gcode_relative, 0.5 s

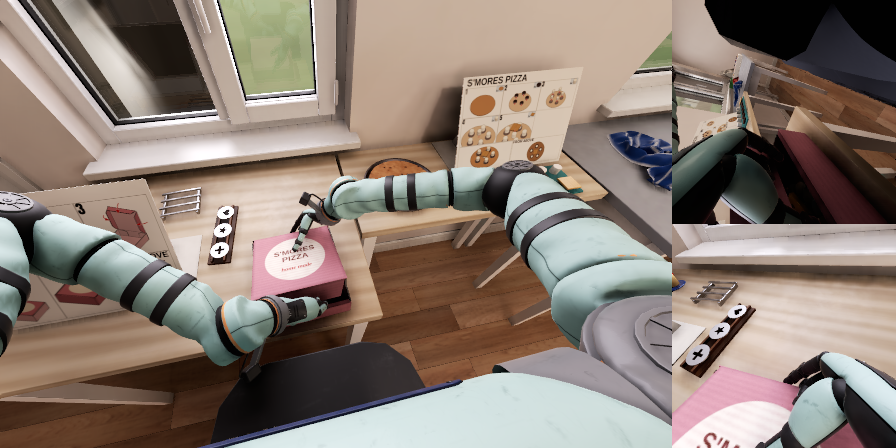R 449 13 934, -37 68 -63, 88 3 -48, 56, tips 13 -10 103, 13 80 106, 5 36 63. L 267 9 939, 42 1 -91, -4 100 -1, 45, tips 13 -1 105, 12 -81 105, 5 -37 62. Base. Head -12 52. Camera 82 -15 1480, 58 -13 -81, -21 -98 1

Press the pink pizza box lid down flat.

T1 G91 G1 X-3.9 Y-0.1 Z-2.8 A-0.6 B-2.7 C0.6 S53.7
T1 M100 (index) 0.0 -1.0 -0.1
T2 G91 G1 X0.0 Y0.0 Z0.0 A0.0 B0.0 C0.0 S44.9
T2 M100 (thumb) 0.0 1.6 -1.1
